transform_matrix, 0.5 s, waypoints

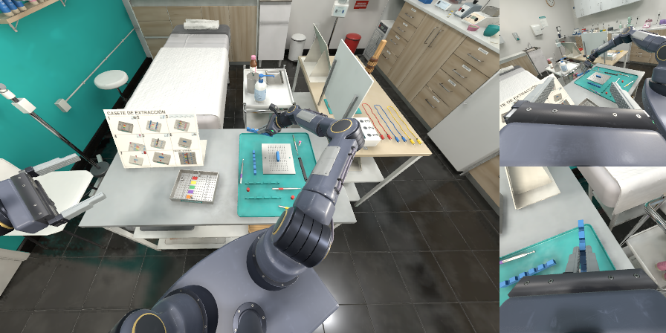R 615 -463 98, 57 47 -67, 64 -77 0, 11. L 412 173 436, 25 -96 -16, -94 -20 -27, 110. Base. Head -32 55. Camera 34 -39 787, 49 -30 -82, -52 -85 0
right matrix: 0.519 0.636 0.571 0.615 0.431 -0.772 0.468 -0.463 0.738 0.003 -0.675 0.098; gripper: 0.011
left matrix: -0.227 -0.942 0.247 0.412 -0.214 -0.199 -0.956 0.173 0.950 -0.270 -0.157 0.436; gripper: 0.110
base: 0.000 0.000 0.000
head: -0.551 0.963

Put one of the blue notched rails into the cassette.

right matrix: 0.668 0.104 0.737 0.566 0.070 -0.995 0.077 -0.285 0.741 0.000 -0.672 0.104; gripper: 0.000
left matrix: -0.228 -0.942 0.248 0.413 -0.214 -0.200 -0.956 0.174 0.950 -0.271 -0.156 0.436
